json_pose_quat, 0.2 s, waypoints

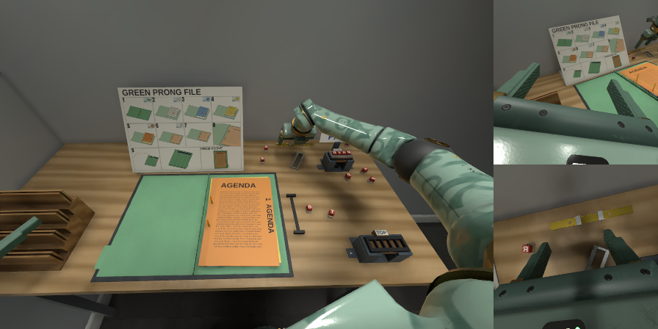R 639 -425 57, 46 -18 -87, -34 -94 2, 86. L 487 321 233, 75 -65 -7, -63 -69 -35, 110. Base. Head -22 46. Camera 144 -30 546, 65 -26 -72, -37 -93 0
{"right": {"position": [0.639, -0.425, 0.057], "rotation": [0.051, 0.953, -0.164, 0.248], "gripper": 0.086}, "left": {"position": [0.487, 0.321, 0.233], "rotation": [0.122, 0.629, -0.373, 0.671], "gripper": 0.110}, "base": [0.000, 0.000, 0.000], "head": [-0.381, 0.799]}

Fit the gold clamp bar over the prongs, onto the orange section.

{"right": {"position": [0.638, -0.426, 0.057], "rotation": [0.050, 0.953, -0.165, 0.251]}}
